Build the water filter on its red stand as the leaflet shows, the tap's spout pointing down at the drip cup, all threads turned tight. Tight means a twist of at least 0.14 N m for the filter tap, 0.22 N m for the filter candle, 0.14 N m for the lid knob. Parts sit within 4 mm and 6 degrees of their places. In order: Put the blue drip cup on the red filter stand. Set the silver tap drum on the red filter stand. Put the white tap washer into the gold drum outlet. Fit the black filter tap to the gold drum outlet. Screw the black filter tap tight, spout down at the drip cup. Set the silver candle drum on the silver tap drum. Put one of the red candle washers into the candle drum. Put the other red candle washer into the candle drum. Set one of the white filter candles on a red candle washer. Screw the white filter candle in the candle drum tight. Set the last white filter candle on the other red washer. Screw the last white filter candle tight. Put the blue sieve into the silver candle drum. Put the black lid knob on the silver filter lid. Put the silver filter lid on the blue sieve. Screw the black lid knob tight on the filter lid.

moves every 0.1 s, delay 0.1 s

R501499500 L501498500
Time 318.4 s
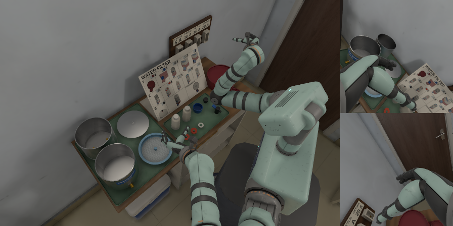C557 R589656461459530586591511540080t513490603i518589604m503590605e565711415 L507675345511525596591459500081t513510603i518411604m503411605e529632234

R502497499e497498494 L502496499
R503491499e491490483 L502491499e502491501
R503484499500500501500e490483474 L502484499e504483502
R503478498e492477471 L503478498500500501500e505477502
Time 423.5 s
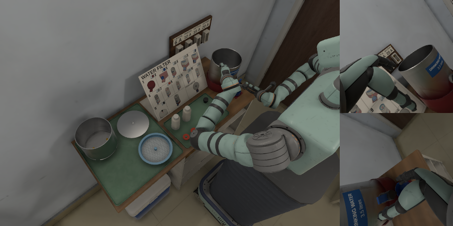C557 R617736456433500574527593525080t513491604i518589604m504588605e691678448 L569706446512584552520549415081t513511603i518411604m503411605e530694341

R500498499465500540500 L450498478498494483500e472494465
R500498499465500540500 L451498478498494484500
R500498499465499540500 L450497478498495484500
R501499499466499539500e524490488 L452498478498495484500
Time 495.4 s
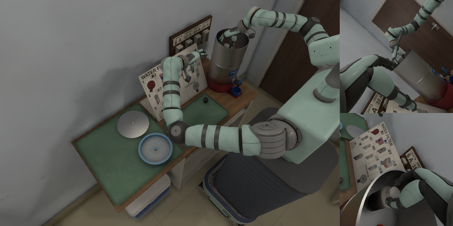C557 R579685481500600499407500537023t512522604i518557605m504559605e673652478 L537677440541582540441557443081t513511603i518411604m504411605e512674341

R500499500500543500500i499492498
R501499500500544500500i499493498
R501499499500544500500t502508498i499494499m500496499
R501499499500544500500t502509498
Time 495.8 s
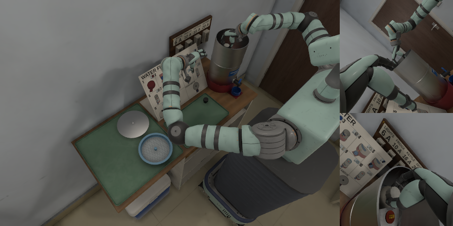C557 R579685481500600499450500586023t512522604i518557605m504558605e662644478 L537677440541582540441557443081t513511603i518411604m504411605e512674341

R501499499500543500500t502510498m500495499
R501499499500543499500t502511498i499492498
R502499499500541499500t502511497
R502498498501526500500t501510498
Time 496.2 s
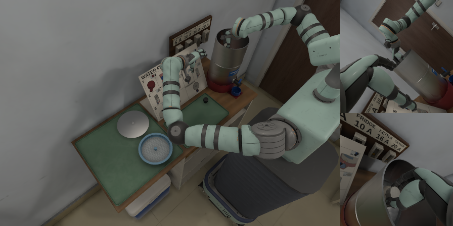C557 R579685482500600500513500599023t513522604i518557605m504558605e647632473 L537677440541582540441557443081t513511603i518411604m504411605e512674341

Rt501509498i500494498m500496499
Rt501507498
Rt501506499i500495499m500497499
Rt500505499i499496499
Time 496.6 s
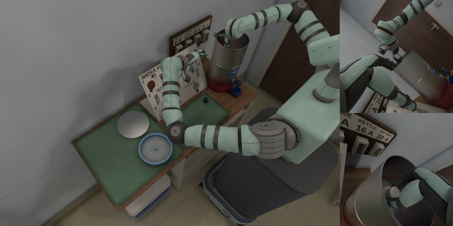C557 R579685482500600501527499596024t513522604i518557605m503558606e645631472 L537677440541582540441557443081t513511603i518411604m504411605e512674341

R501499499499497500500t500503500i500498500m500499500
R501499499499492500500t499500500i500501500m500501500
R502499498500478501500t500499500e518520510 Le501501502
R501499498500462501500t500498500i500502500m500502500
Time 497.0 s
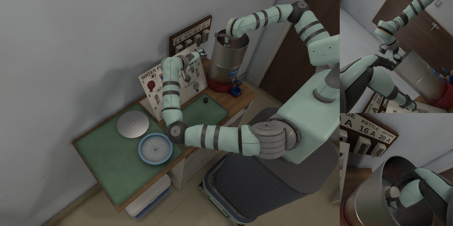C557 R579685481500600500517500598026t513521605i518559606m503559606e650634474 L537677440541582540441557443081t513511603i518411604m504411605e512674341

R501499499500454500500t500497500i500501500m500502500
R501499500500452500500t500496500i500503500m500504500
R501499499499452500500m500503500
R501498499500453501500i500501500m500501500
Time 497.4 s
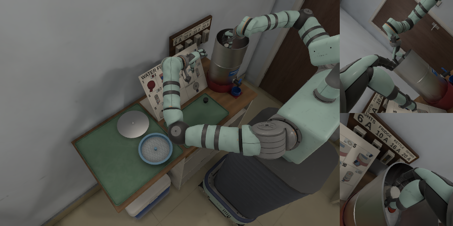C557 R579685481501600500450501587032t513518605i518562606m503563606e665647478 L537677440541582540441557443081t513511603i518411604m504411605e512674341

R501498499500468501500
R501498499500488501500
hold
hold
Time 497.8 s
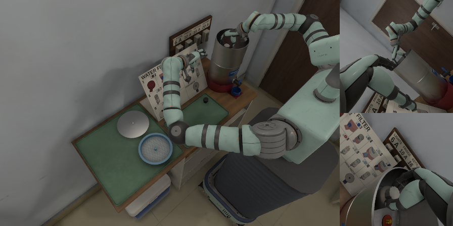C557 R579685481500600500422500562033t513517605i518562606m503563606e671651478 L537677440541582540441557443081t513511603i518411604m504411605e512674341

R500499499
hold
hold
hold
hold
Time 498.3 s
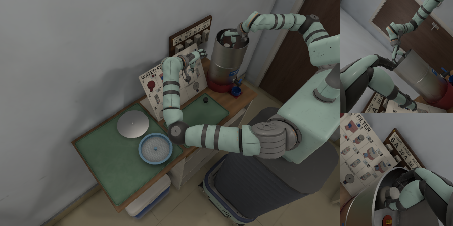C557 R579685481500600500422500562033t513517605i518562606m503563606e671651478 L537677440541582540441557443081t513511603i518411604m504411605e512674341

R500499498500479500500t500502500i500497500m500497500
R500499498500459499500i499498500m500498500
R501498500500464500500t500506499i499496499m500497499
R501498500500477501500t499502500i500497500m500497500
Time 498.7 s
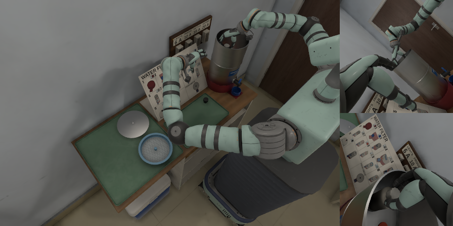C557 R579685481501600500403501525029t513518604i518560605m503561606e674654478 L537677440541582540441557443081t513511603i518411604m504411605e512674341

Rt499502500i500498500m500498500
R500499499500503500500t500507499i500496499m500498499
R500499499500521500500t500511497i500493498m500497498
R500499499500536500500t500507498i500497499m500499499
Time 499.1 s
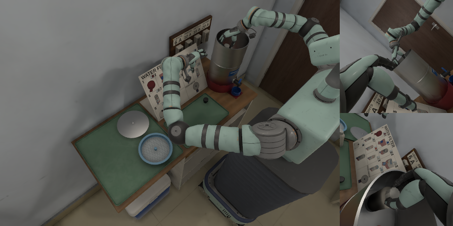C557 R579685481500600500405500530024t513520604i518556605m503558605e674654478 L537677440541582540441557443081t513511603i518411604m504411605e512674341

R500499499500542500500t501508498i500496499m500497499e486489501
R500499499500543500500t502509499i499495499
R500498500500544500500i499494499
R501498500500544500500t502510498i499493498m500496499
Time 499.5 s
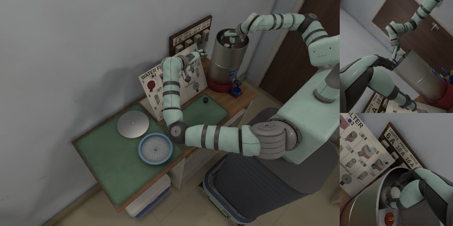C557 R578685481500600499442501582024t512521604i518557605m503558605e665647478 L537677440541582540441557443081t513511603i518411604m504411605e512674342

R501499499500544500500t502511497i500492498m500495499
R502499499500544500500t502511497
R502499499500543500500t502512497
R502498499501540500500
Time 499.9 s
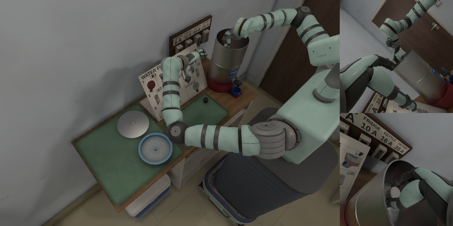C557 R578685482500600499505501600023t513522604i518556605m503558605e651636475 L537677440541582540441557443081t513511603i518411604m504411605e511674341

R502498498501525500500
R502498498500509500500
hold
hold
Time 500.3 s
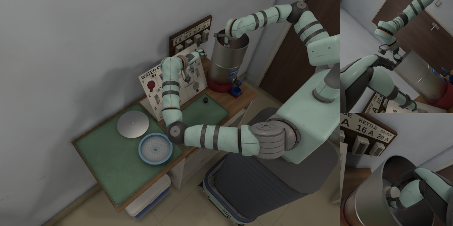C557 R579685482500600501528499596023t513522604i518557605m503558605e645631472 L537677440541582540441557443081t513511603i518411604m504411605e511674341

R501498498499496500500t501509498i499493498m500496499
R501499498499490500500t500504499i499497499m500498499
R501499498499474501500t499500500i500501500m500501500
R501499498499459501500t499499500
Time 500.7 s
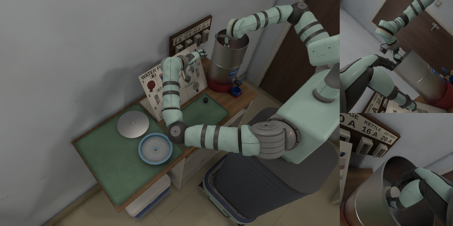C557 R578685481500600500508500600024t514521604i518558605m503559605e650635474 L537677440541582540441557443081t513511603i518411604m504411605e511674341

R502499499500453500500t499498500i501501500m500502500e536537512
R502499499500452500500t499497500i500502500m500502500
R501499499499452501500t500496500i500503500m500503500
R500499499500455501500t500497500m500502500
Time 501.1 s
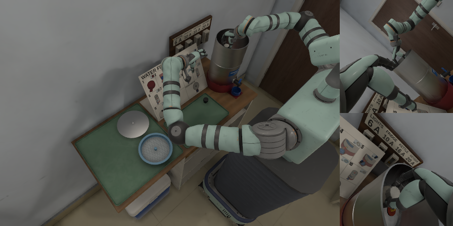C557 R579685481501600499440501580029t513519604i518560605m503561605e666649478 L537677440541582540441557443081t513511603i518411604m504411605e512674341

R500498499501472501500t500498500
R500498499500491501500
Ri499501500
hold
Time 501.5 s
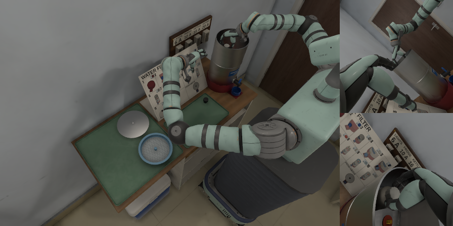C557 R578685481500600500422500562032t513517604i518562605m503562605e670652478 L537677440541582540441557443081t513511603i518411604m504411605e512674341

hold
Rt499499500
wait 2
R501499498500478500500t500504500i500497500m501496500
R501499498500459500500t500505500i500495500m501495500
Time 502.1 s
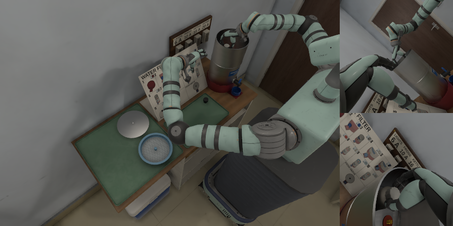C557 R578685481500600500414500552032t513517604i518562605m503562605e672653478 L537677440541582540441557443081t513511603i518411604m504411605e512674341

R501498499500464500500
R501498500500477501500t500501500i500499500m499500500
Rt500505499i500498500m500500499
R500499499500503500500t500511498i500495499m500498499
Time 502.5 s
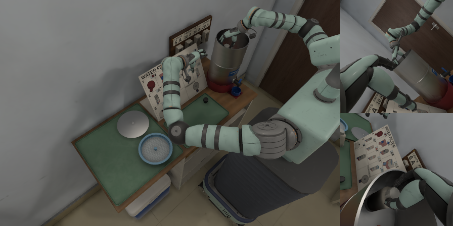C557 R579685481499600500401499516026t513519604i517558605m503559605e674656478 L537677440541582540441557443081t513511603i518411604m504411605e512674341

R500499499500521499500t500512497
R500499499500536499500t500509498
R500499499500542500500t501510497i500494498m500495499e486489501
R500499499500543501500t502511497i500493498m500494499
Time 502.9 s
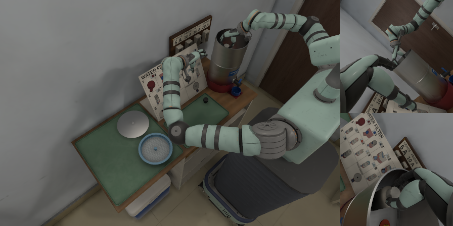C557 R579685481501600500419501558023t512522604i518557605m503559605e671652478 L537677440541582540441557443081t513511603i518411604m504411605e512674342

R500499500500544500500t502512497i499492498
R501498500500544500500
R502499499500544500500t502512497
R502499499500544500500t502510498i500494499
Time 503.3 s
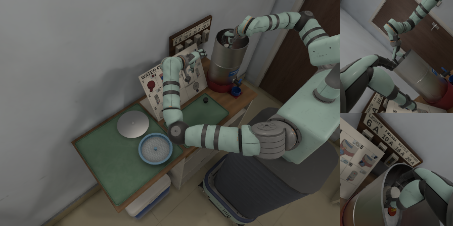C557 R578685481500600499473500596023t513522604i518557605m503558605e658643477 L537677440541582540441557443081t513511603i518411604m504411605e512674342

R501499499500543500500t502511497i500493498
R501498499500540500500
R502498498500526500500
hold
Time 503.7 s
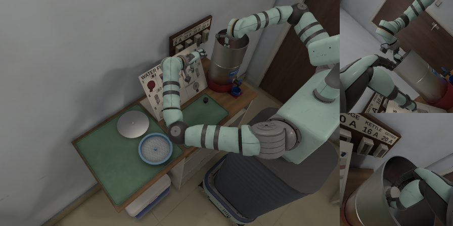C557 R578685481500600500526500596023t514522604i518557605m503558605e646632472 L537677440541582540441557443081t513511603i518411604m504411605e512674341

hold
hold
R502498498500496500500t501509498i499494498
R501498498500490500500t500504499i500498499m500498499
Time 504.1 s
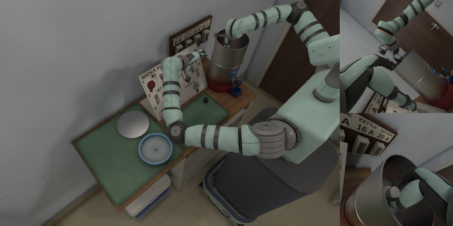C557 R579685481500600500525500597023t514522604i518557605m503558605e646632472 L537677440541582540441557443081t513511603i518411604m504411605e512674341

R501499498499474500500t499500500i500501500m500501500
R501499498499459501500t499499500m500502500
R502499498499453501500t499498500i500501500m500502500e537538512
R501499499500452500500t499497500i500502500m500502500
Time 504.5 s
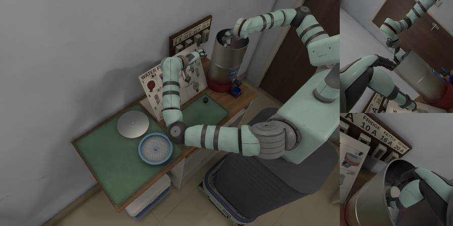C557 R579685481500600499472501596026t514521604i518560605m503560605e658644477 L537677440541582540441557443081t513511603i518411604m504411605e512674341

R501499499500452501500t499497500i500502500m500502500
R500498499500455501500
R500498499500472501500t499498500
Rt499498500
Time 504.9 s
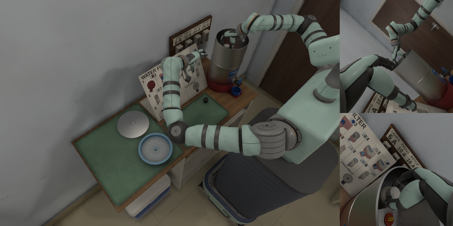C557 R579685481500600500422500563031t513518604i518561605m503562605e670653478 L537677440541582540441557443081t513511603i518411604m504411605e512674341

hold
R500499499500500500500i499501500
hold
hold
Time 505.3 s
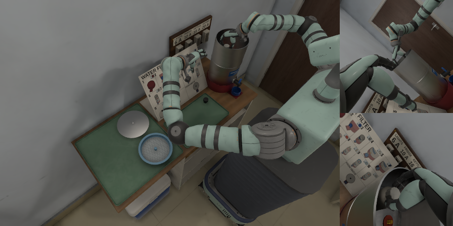C557 R578685481500600500422500562033t513517604i518562605m503562605e670653478 L537677440541582540441557443081t513511603i518411604m504411605e512674342

R502498498500479500500m500498500
R502498498500460500500t500504501i500496501m500495500
R501498500500464501500m500495500
R501498500500477501500t500504500i500495500
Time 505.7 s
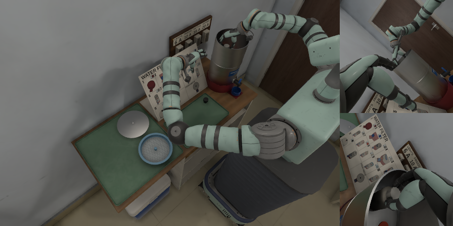C557 R579685481500600500403500525028t513519605i517560606m503559606e674656478 L537677440541582540441557443081t513511603i518411604m504411605e512674341

Rt500503499
R500499498500503500500t500508498i500495498m501497499
R500499499500521499500t500513497i500493498m501495498
R500499499500536499500t501513497i500493498
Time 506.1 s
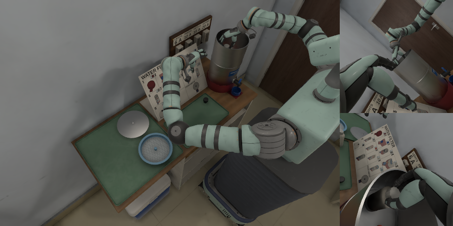C557 R579685481500600500405501530024t512521604i518557605m504557605e673655478 L537677440541582540441557443081t513511603i518411604m504411605e512674341

R500498499500542500500t502513497i500493498m500494498
R500498499500543500500t502513497e478488500
R501499500500544500500
R501499499501544500500
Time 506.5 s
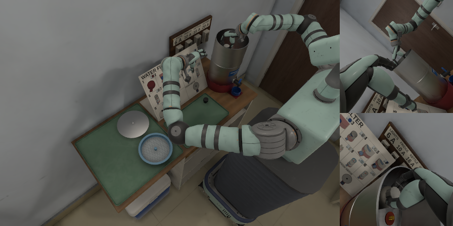C557 R579686481500600499443501582023t512521604i518557605m504557605e665649478 L537677440541582540441557443081t513511603i518411604m504411605e512674341

R501498499501544500500
R501498499500543500500
R501499499500543500500
R502498499500541500500
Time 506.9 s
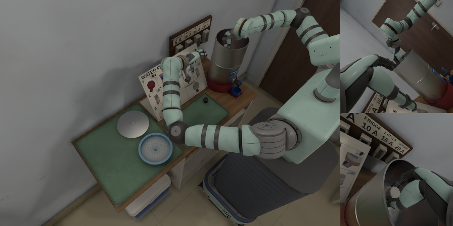C557 R578686481500600500505500600023t512521604i518557605m503557605e651638475 L537677440541582540441557443081t513511603i518411604m504411605e512674341

R502498498500526500500t503512497
hold
R502498499500501500500
hold
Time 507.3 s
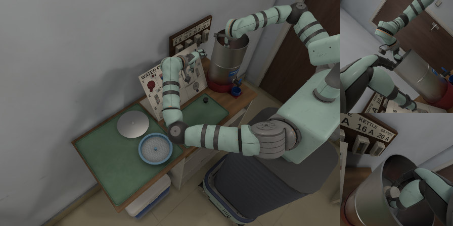C557 R579686481500600500528500596023t514521604i518557605m503557605e646633472 L537677440541582540441557443081t513511603i518411604m504411605e512674341

Rt501509498i499494499m500495499
R501498498500497500500t500504500i500498500m500498500
R501498498500491500500t499500500i500501500m500501500
R501499498500476500500t500499500m500501500
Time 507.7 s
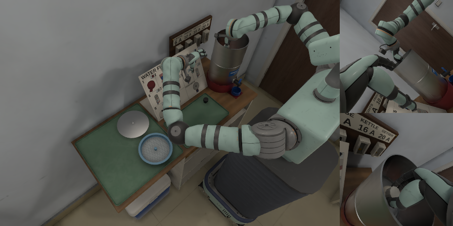C557 R579685481500600500521500598025t514521605i518559605m503558606e647634473 L537677440541582540441557443081t513511603i518411604m504411605e512674341

R501499498500461500500t499498500i500501500m500502500
R501499499500454500500t499497500i500502500m500502500
R501499499500452500500t500496500i500502500m500503500
R501499499500452500500m500502499
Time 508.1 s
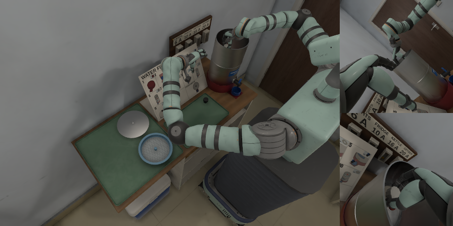C557 R579686481500600500457500590030t514518605i518561605m503561606e661646478 L537677440541582540441557443081t513511603i518411604m504411605e512674341

R501499499500454500500t500498500
R501498499500470501500t499499500
R501498499500489501500
R500499499i499501500
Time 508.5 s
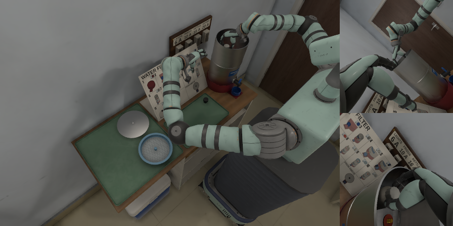C557 R579685481500600501422499562033t513517605i518562605m503562605e670652478 L537677440541582540441557443081t513511603i518411604m504411605e512674341

hold
hold
hold
hold
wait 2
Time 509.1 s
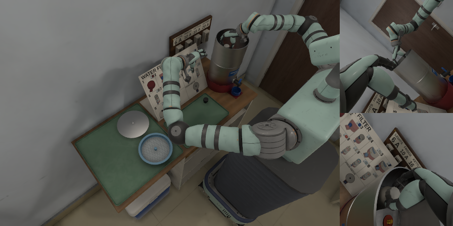C557 R579686481500600500422500562033t513517605i517562605m503562605e670652478 L537677440541582540441557443081t513511603i518411604m504411605e512674341

hold
R501498498499479500500t500505500i500495500m500496500
R501498498499459499500
R501498500500464501500i500495500m500496500
R501498500500477501500i500499500m501500500
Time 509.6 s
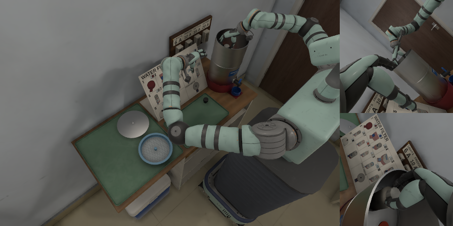C557 R579685481500600500403500525026t514520605i517558605m503559605e674656478 L537677440541582540441557443081t513511603i518411604m504411605e512674341

Rt499507498i500497499m500499499
R500499499500503500500t500512497i500494498m500498499
R500499499500521500500t500511497
R500499499500536500500t500511497i500493498m500497499
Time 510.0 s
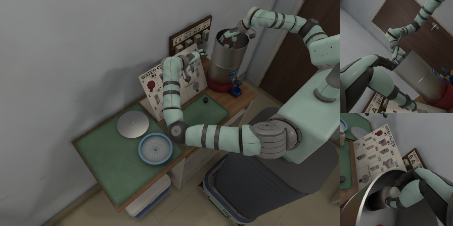C557 R579686481501600499405501530024t513522604i518557605m503559604e674655478 L537677440541582540441557443081t513511603i518411604m504411605e512674341

R500499499500542500500t501512497m500496499
R500498500500543500500i500492498
R501499500500544500500t502512497
R501499500501544500500i499492498
